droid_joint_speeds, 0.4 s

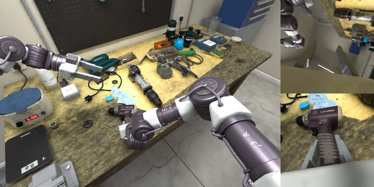R joints 80 -8 -124 98 -42 -62 -22, 497 141 882, 69 33 -65, 43 -90 0, 45. L joints 57 63 -37 89 -69 37 50, 540 258 1151, 23 -88 -41, 96 27 -5, 60. Torso joints 797. Camera 134 17 1508, 67 12 -73, 17 -98 0

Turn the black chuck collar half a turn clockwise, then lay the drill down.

[0.00, 0.00, 0.00, 0.00, 0.00, 0.00, 0.00, 0.66, 0.02, -0.02, -0.02, -0.03, -0.01, 0.00, -0.01, 0.42, -0.001]
